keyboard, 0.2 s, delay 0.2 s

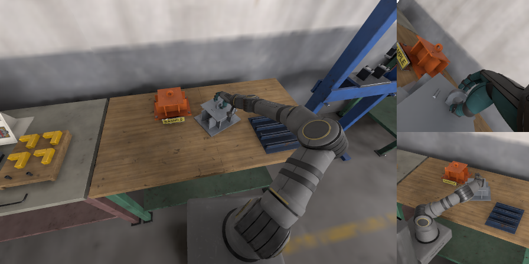R 108 574 635, -27 90 34, -49 -44 76, 36, tips 12 15 105, 20 63 105, 5 64 105. Base. Camera 696, 0 79 61, 100 0 0

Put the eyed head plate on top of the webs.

> d2 r11 s2 x1
